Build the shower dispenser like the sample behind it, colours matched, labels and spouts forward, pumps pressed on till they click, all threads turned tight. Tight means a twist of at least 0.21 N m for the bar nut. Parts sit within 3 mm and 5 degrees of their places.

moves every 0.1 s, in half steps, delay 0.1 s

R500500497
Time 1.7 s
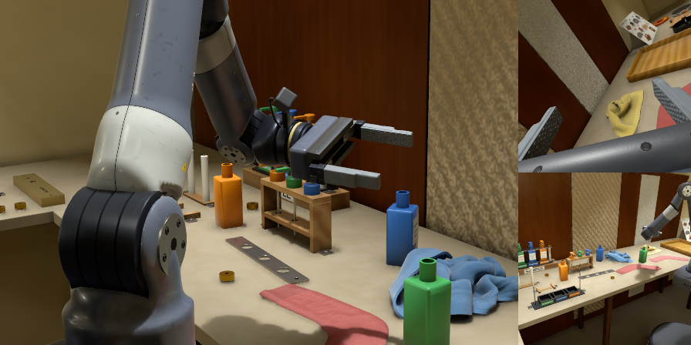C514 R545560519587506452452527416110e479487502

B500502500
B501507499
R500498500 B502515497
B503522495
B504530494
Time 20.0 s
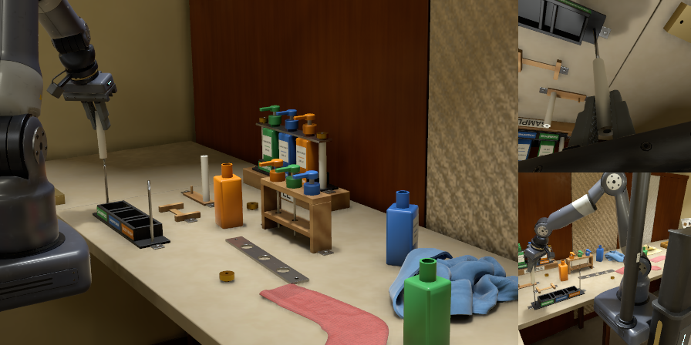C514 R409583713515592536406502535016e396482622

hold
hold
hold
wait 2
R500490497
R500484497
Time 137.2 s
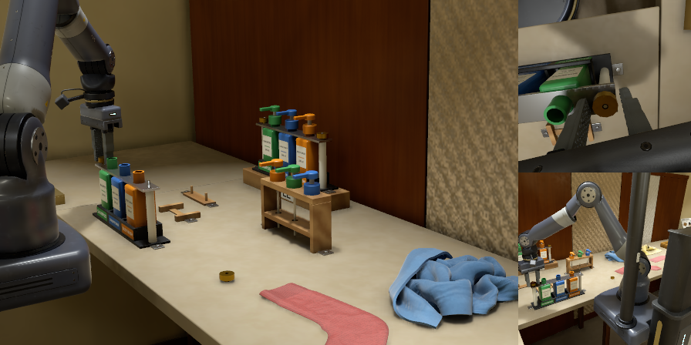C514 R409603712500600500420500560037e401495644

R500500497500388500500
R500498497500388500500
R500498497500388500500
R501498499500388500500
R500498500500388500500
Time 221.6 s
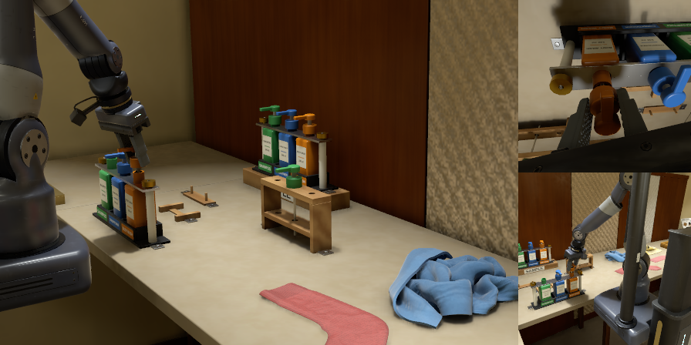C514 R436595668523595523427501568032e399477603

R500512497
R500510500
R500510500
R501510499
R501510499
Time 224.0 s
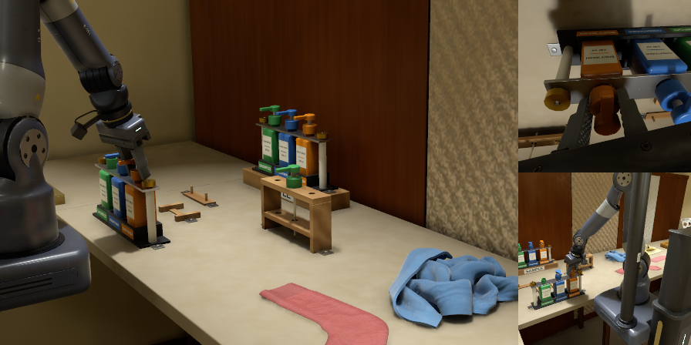C514 R436601668523594524427501568032e402478608

hold
hold
R500518497
R500512497
R500506497
R500502497
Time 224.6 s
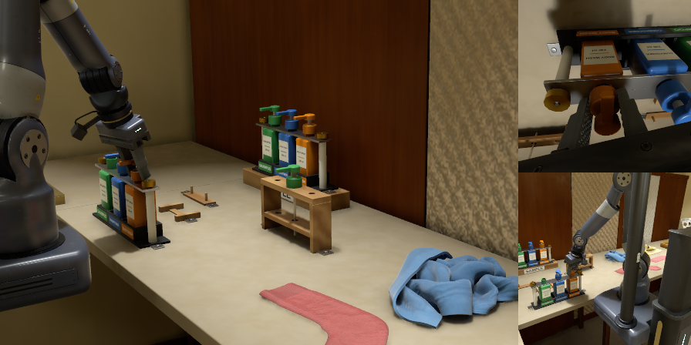C514 R436601668523594524427501568032e402479608

R500498497
hold
R500496500
hold
hold
R500498497
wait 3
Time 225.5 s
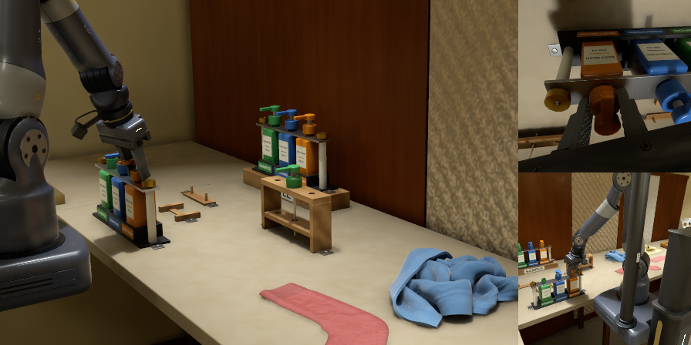C514 R436601668523595523427501568032e402478608

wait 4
R501500499500500500517
hold
hold
R499498499
R499494499
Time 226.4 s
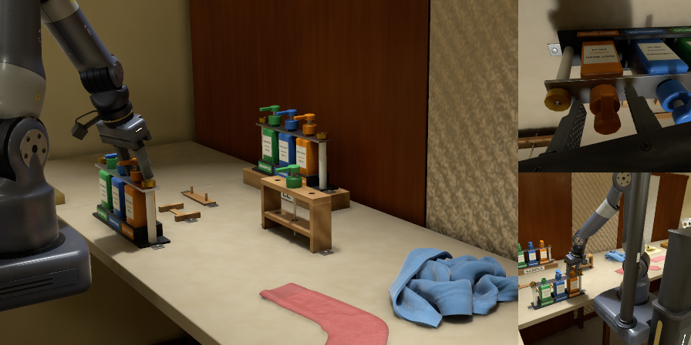C514 R436601668523595523427501568049e402478608

R499478496
R496458493
R491436489
R490424487
R494426489
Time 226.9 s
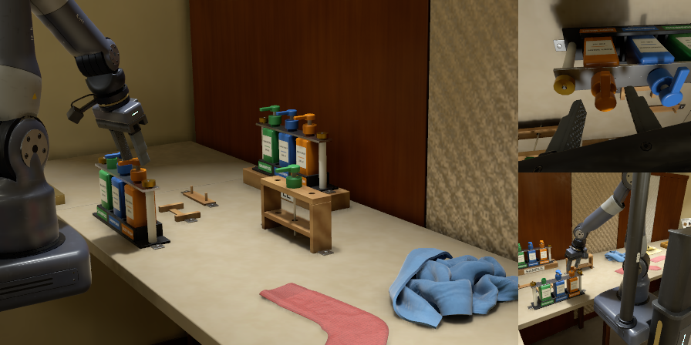C514 R434588666523594524427501568049e396476595

R506442489
R535464487
R566480484
R595496484
R614508481
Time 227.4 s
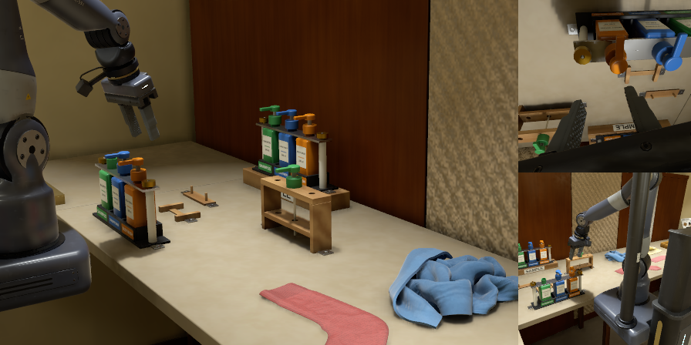C514 R446579663522595523427500568049e395476591

R624514480
R624514480
R623514481
R624514480
R624514480500502497500
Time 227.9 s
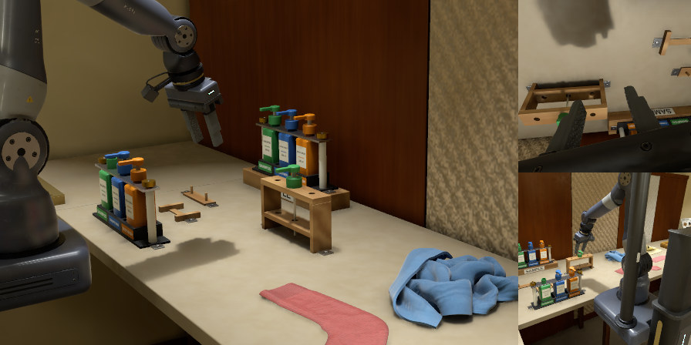C514 R480583658522595524427500568049e412479603

R620512481
R612512481
R595510484
R568508488
R542504494
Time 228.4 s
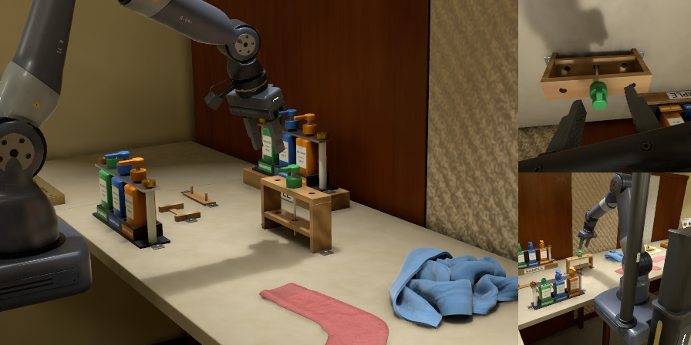C514 R507586654522595523427500568049e430485608

R520502497
R506500497
hold
hold
hold
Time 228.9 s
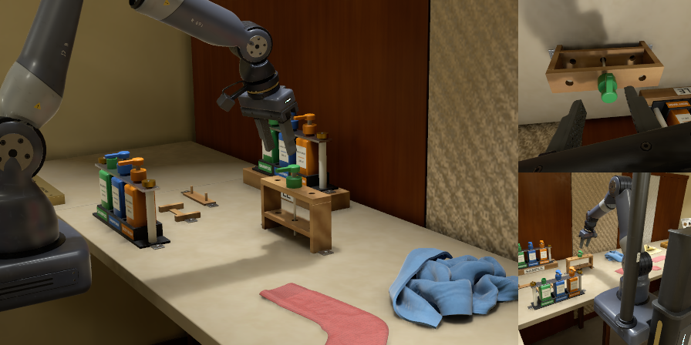C514 R509587653523594523427501569049e431486608

hold
R497498500
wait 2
R499502499
R504514504
R511528511
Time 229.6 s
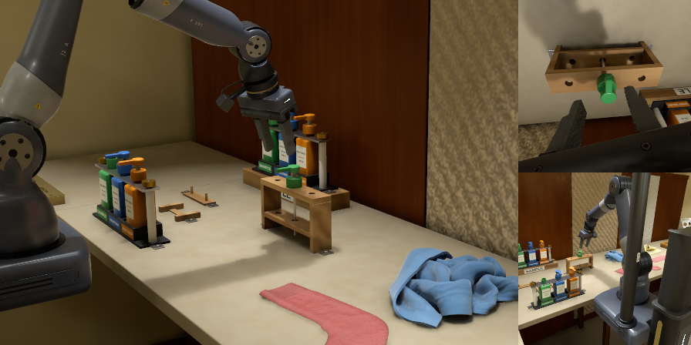C514 R509588654523594523427501569049e432487608

R518542518
R523552523
R520554523
R516550518
R511540511
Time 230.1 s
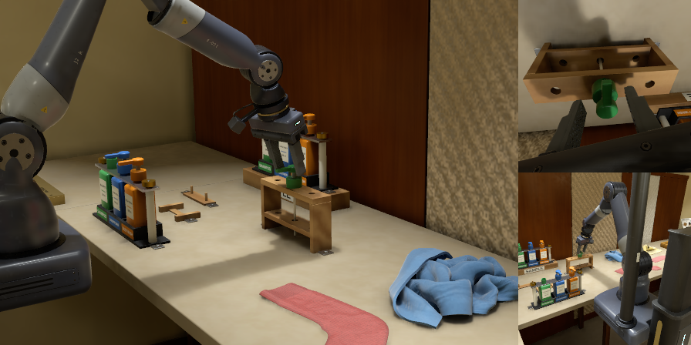C514 R515601660523595523427501569049e442494615

R507530507
R503514503
hold
R500498497
hold
hold
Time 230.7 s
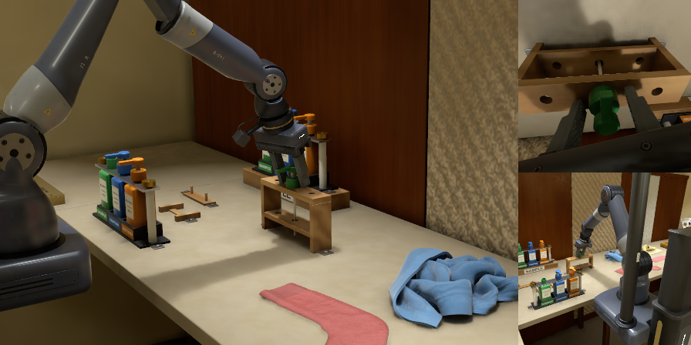C514 R516605661523594523427501569049e445496616

hold
R499498499500500500460
R499498499500500500460
R499498499500500500460
R499498499500500500463
hold
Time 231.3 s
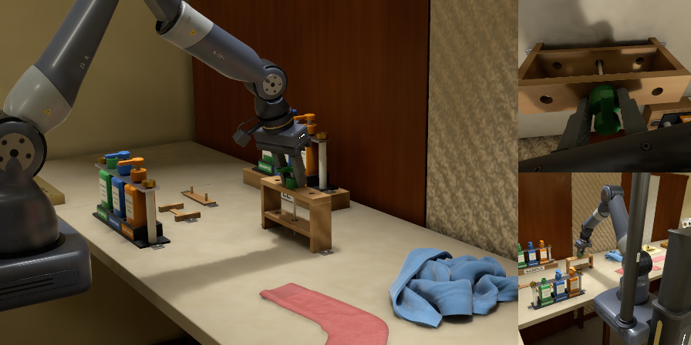C514 R516605661523595523427501569032e445496616

hold
R499490499
R499472499
R499450499
R499428499
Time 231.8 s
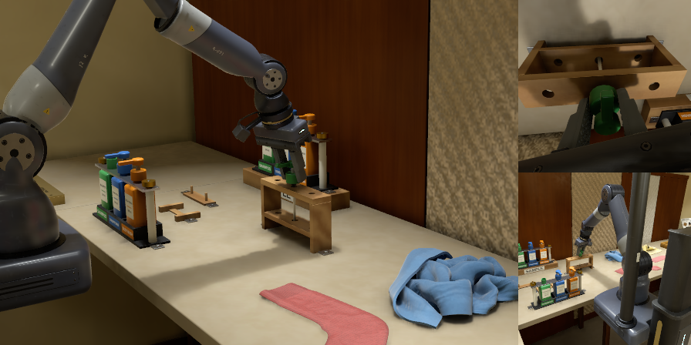C514 R516600661523595523427501569032e442494615

R499416499
R499412499
R499416499
R499426499
R483438506
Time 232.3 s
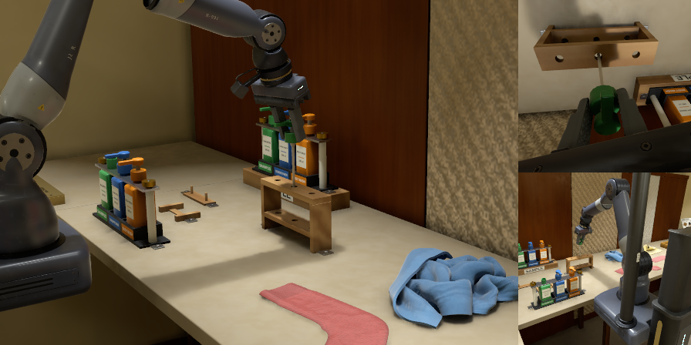C514 R516578661523595523427501569032e434488611

R456454516
R428468527
R404478537
R391484544
R389488544
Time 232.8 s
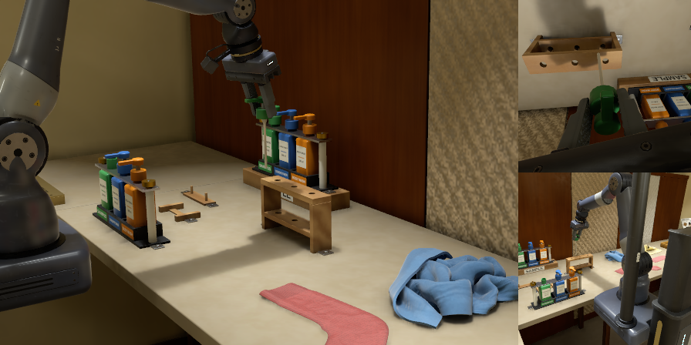C514 R496569669524594523427501569032e419482609

R389490544
R386490544
R386488544
R389488544
R387488546
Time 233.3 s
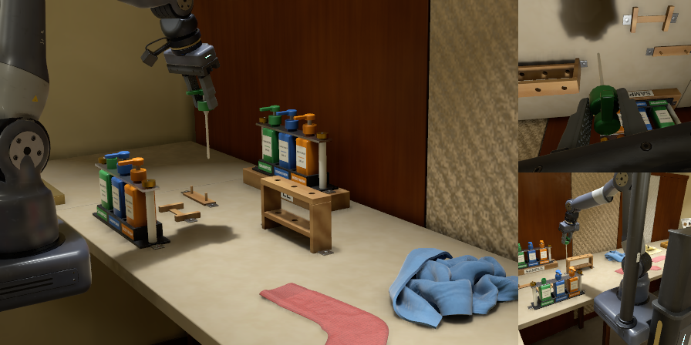C514 R465567681524594523427502569032e405478605

R387490546
R389490544
R389490544
R389488544
R390490543
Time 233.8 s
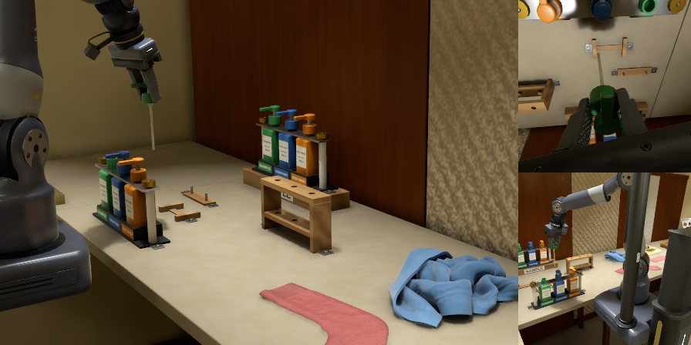C514 R435564694524594523428502569032e398478605

R398496540
R420504533
R448512521
R473518510501498501500
R490518501
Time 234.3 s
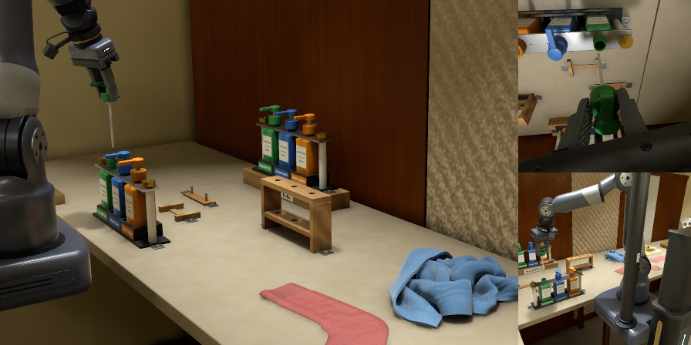C514 R416566702524594523427501569032e396478610

R499510499
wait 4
R503498497
hold
R503498497
hold
hold
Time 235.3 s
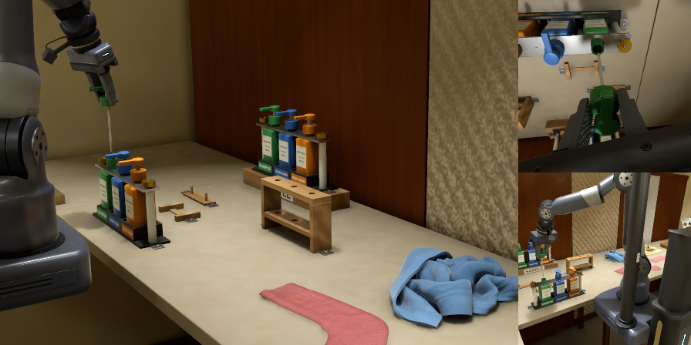C514 R416567702523594524427501568032e396479610

hold
R500512497
R500528497
R501542499
R501552499
R500556497
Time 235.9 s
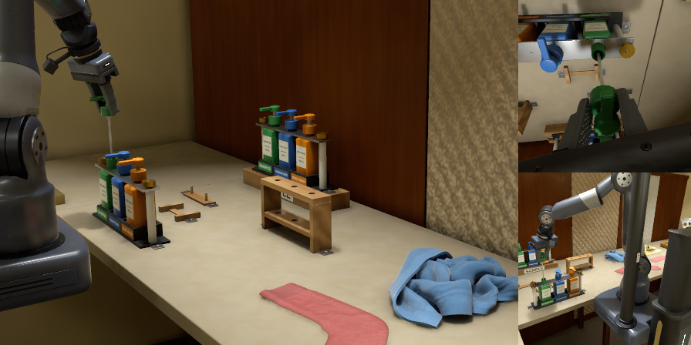C514 R416576702523594524427501568032e396480614

R500556497
R500556497
R500552497
R500542497
R500528497
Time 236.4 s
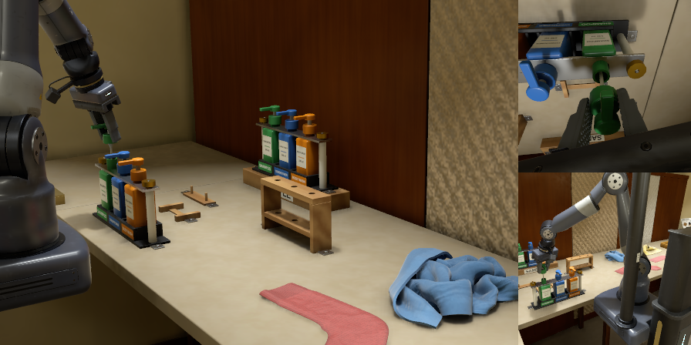C514 R416590702523594524427501568032e397482622

R501514499
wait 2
R500498497
hold
R500502497
R500508497
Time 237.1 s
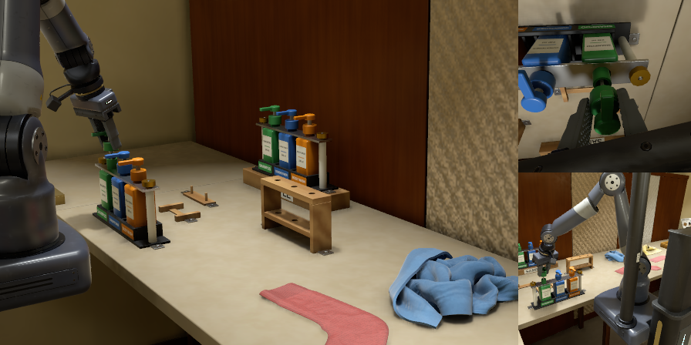C514 R416592702523594524427501568032e397483623

R501510499
R501510499
R501510499
R500510497
R500510497
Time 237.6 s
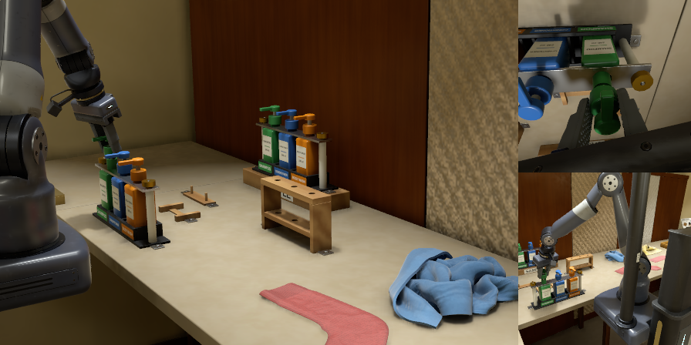C514 R416596702523594524427501568032e397483625

R500510497
R501510499
R501510499
R500510497
R500510497
